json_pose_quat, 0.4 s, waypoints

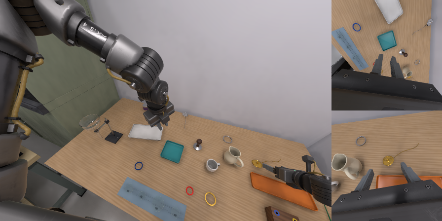R 445 -503 120, 66 -2 -75, -2 -100 0, 76. L 457 74 332, 19 -9 -98, 68 -71 20, 22. Head 9 41. Camera 133 12 712, 74 11 -66, 15 -99 0
{"right": {"position": [0.445, -0.503, 0.120], "rotation": [0.005, 0.937, -0.009, 0.350], "gripper": 0.076}, "left": {"position": [0.457, 0.074, 0.332], "rotation": [0.080, 0.920, 0.375, 0.073], "gripper": 0.022}, "head": [0.151, 0.722]}

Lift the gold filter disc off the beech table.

{"right": {"position": [0.482, -0.506, 0.057], "rotation": [0.004, 0.924, -0.010, 0.383]}, "left": {"position": [0.499, 0.131, 0.367], "rotation": [0.125, 0.811, 0.562, 0.107]}}
